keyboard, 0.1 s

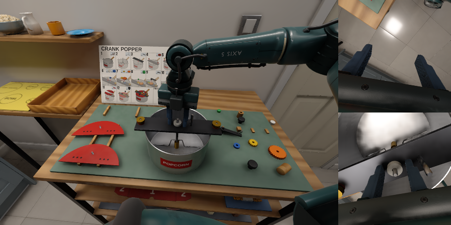R 27 321 329, 0 100 -6, 97 -2 -24, 38. L -427 281 160, 1 100 0, 31 0 -95, 78. Base. Head -13 41. Camera 1313, 0 65 76, 100 0 0

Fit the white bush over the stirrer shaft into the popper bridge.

R> r2 w1 i1
